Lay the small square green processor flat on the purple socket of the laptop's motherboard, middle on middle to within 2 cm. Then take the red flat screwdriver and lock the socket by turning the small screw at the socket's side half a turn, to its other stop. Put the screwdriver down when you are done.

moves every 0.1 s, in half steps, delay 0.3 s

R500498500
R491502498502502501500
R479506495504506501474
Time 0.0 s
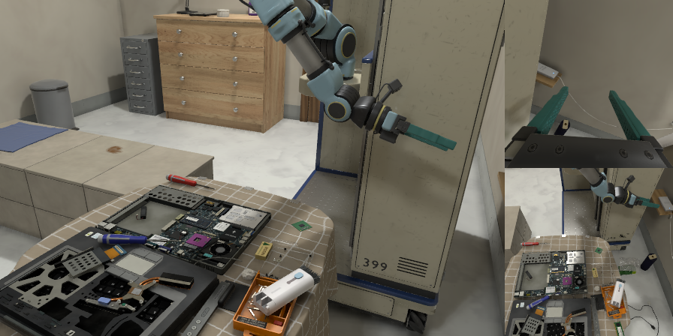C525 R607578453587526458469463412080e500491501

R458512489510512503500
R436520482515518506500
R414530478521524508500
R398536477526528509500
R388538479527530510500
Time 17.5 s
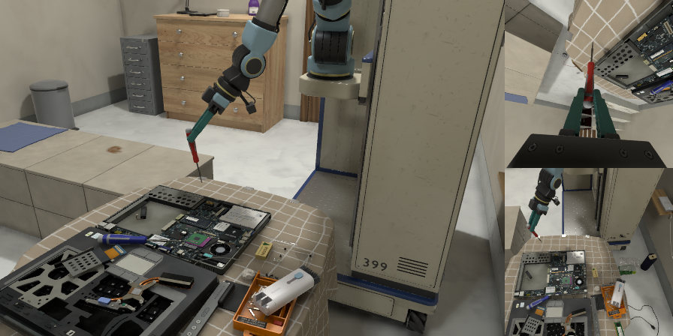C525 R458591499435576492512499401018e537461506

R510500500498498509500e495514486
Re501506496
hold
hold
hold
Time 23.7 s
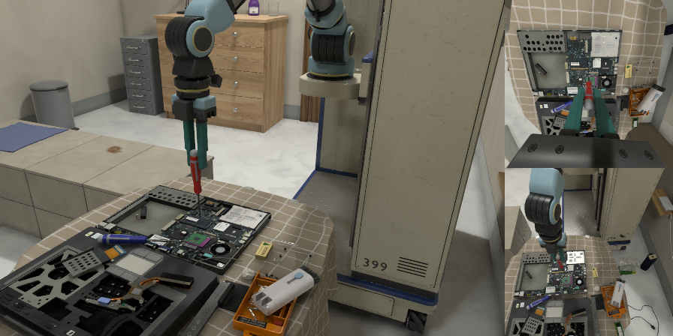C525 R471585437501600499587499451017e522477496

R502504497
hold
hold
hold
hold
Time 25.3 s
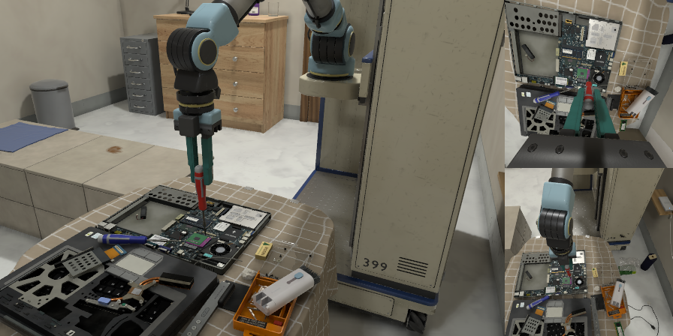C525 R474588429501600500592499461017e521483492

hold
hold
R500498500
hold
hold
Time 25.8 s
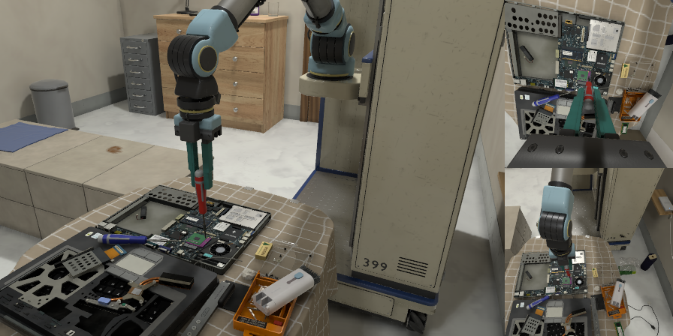C525 R474591430501600500592499461017e521483492

hold
R500502500
R501504498
R501504498
R500504500
R500506500
R500506500
R500504500
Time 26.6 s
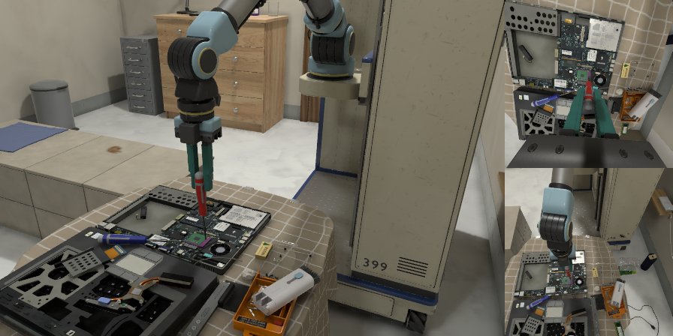C525 R474592429501600500592499461017e521484491

R500498500
hold
hold
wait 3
R499500502
R499504502
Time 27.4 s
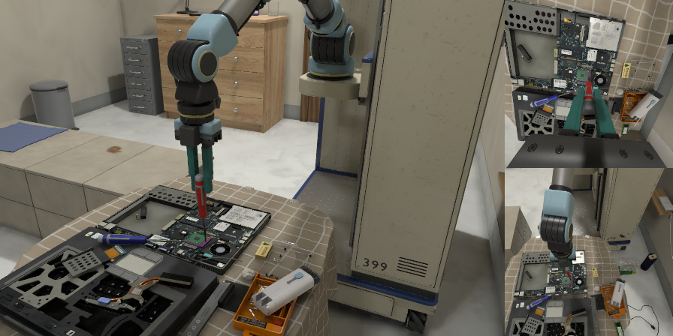C525 R474593429501600500592499461017e521485491

R500506500
R502508501
hold
hold
hold
R500510500500510500500
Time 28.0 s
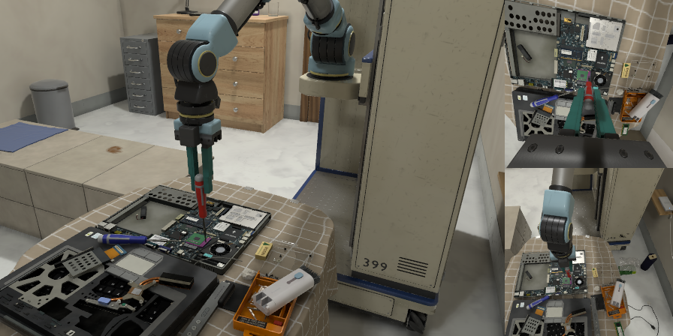C525 R474593429501600500592499461017e520485491

R500510500500528500500
R499510502500550500500
R500508503500572500500
R502508501502584501500
R502510501502588501500
R503510500502588501500
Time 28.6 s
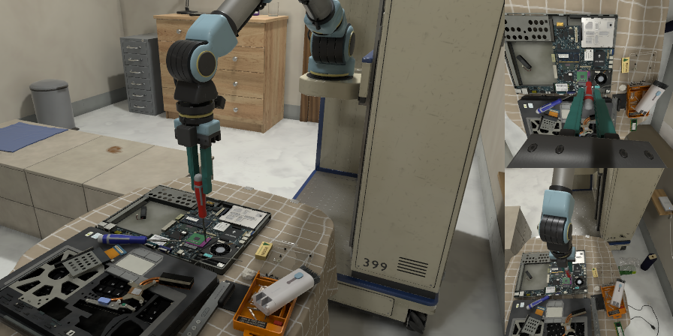C525 R474593429502600500583499444017e521485490

R503510500502590501500
R503510500502590501500
R502508501500590500500
R502510501500588500500
R502510501500588500500
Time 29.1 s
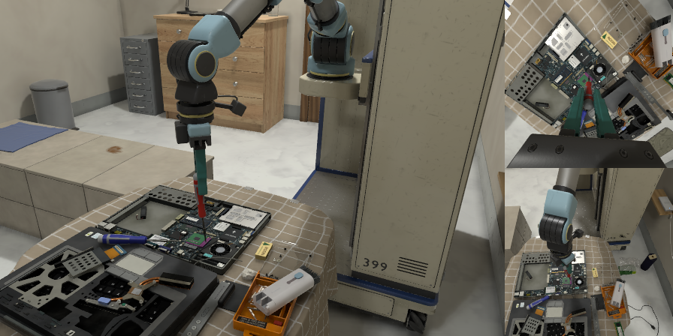C525 R474593429501600500517500401017e527487487

R503510500502590501500
R501510498503590500500
R502508501500590500500
R500510503500590500500
R503510500502588501500
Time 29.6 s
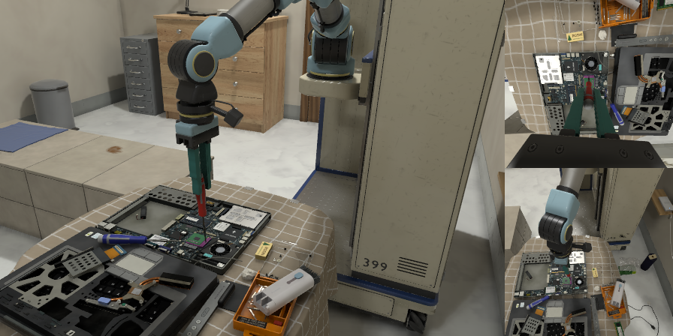C525 R474593429501600500439501421017e533489483

R503508500502588501500
R503510500502588501500
R502510501500584500500
R502508501500574500500
R502508501500564500500
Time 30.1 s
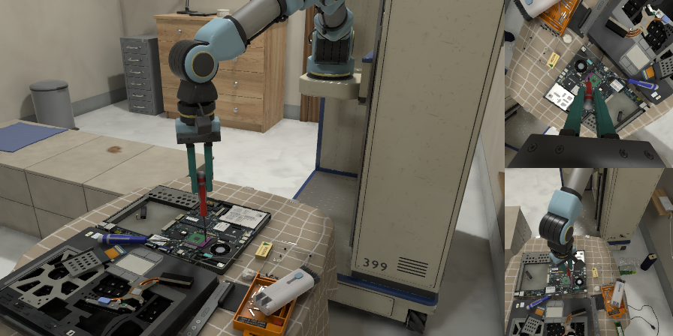C525 R474593429501600500400501491017e538493480

R502510501500552500500
R502510501500540500500
R502510501500524500500
hold
hold
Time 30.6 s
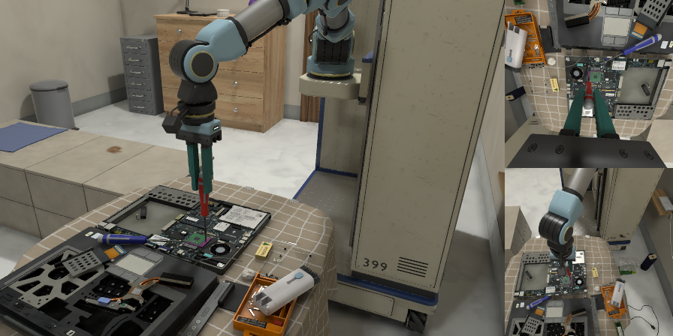C525 R474593429501600500415501552017e540494479

R500498500500500500507
R500494500e492490507
R500484503e486478515
R500472507499498502500e485466521
R490466517496488502500e483454530
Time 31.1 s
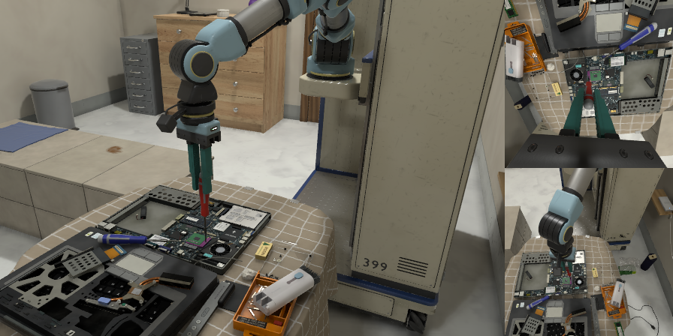C525 R474593429501600500421501561017e540494479

R480468530492478504500e476444539
R470478547488466506500e463432557
R465486561484454508500e454428568
R462494574480448507500
R463498580478444506500
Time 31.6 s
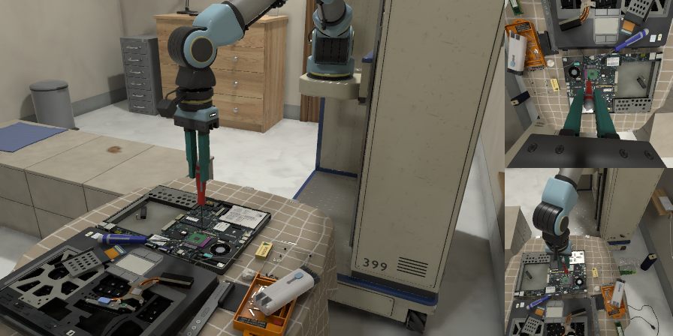C525 R471587433499600497416501554018e535484486

R465502581478442503500
R469504582477442501500
R476506582478442499500
R479506582478440496500
R484510582478440493500
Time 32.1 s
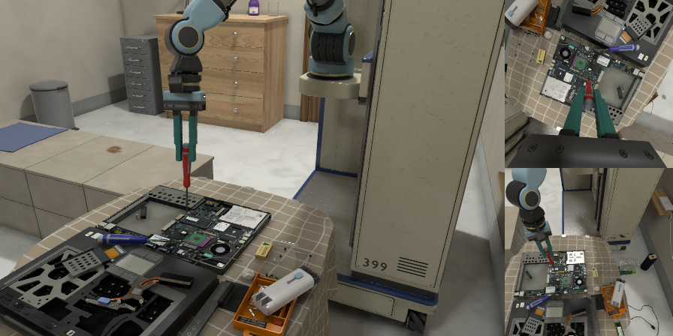C525 R462586452500598478400501508018e520467507

R488512583479442492500
R494514582481442489500
R494518585481440486500
R498522586482440484500
R502522584485444484500
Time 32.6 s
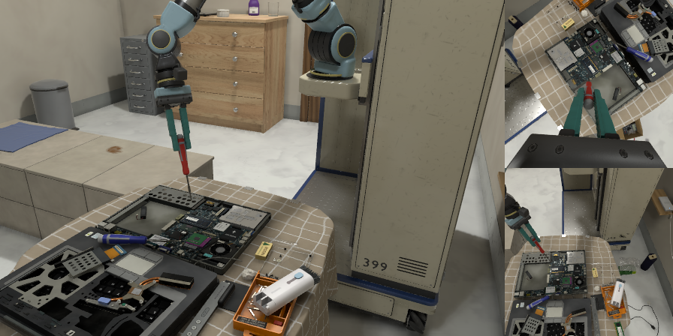C525 R457589474520591463411501455018e498466530

R504528572489452484500
R502538561492460487500
R495546544494472491500
R486552532496484495500
R479556522
